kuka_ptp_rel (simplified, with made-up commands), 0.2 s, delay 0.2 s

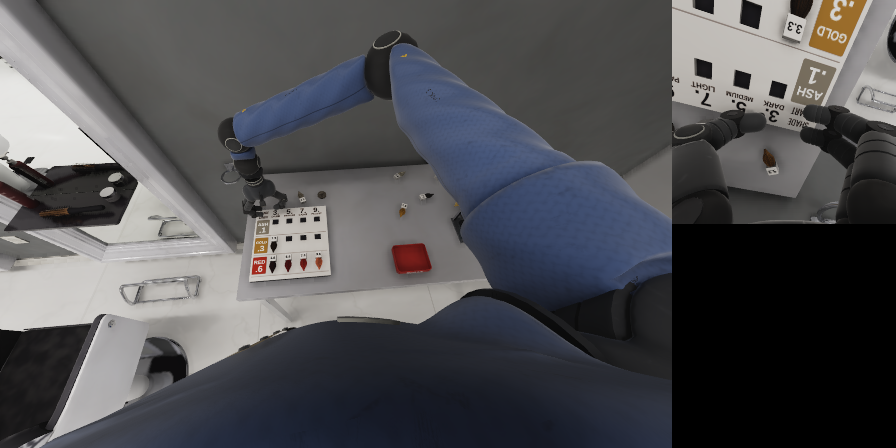R joints 86 1 -112 88 -68 -3 78, 682 180 890, 0 0 -100, -15 99 0, 42, tips 0 -33 158, 15 31 160, -15 32 160. Torso joints 858. Base. Head -9 59. Camera 125 -12 1657, 51 -8 -86, -15 -99 0

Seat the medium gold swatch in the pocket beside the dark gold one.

PTP_REL {A1 0.12, A2 -2.84, A3 -2.46, A4 -9.53, A5 1.58, A6 4.66, A7 -11.77}
GRIP(41.5)
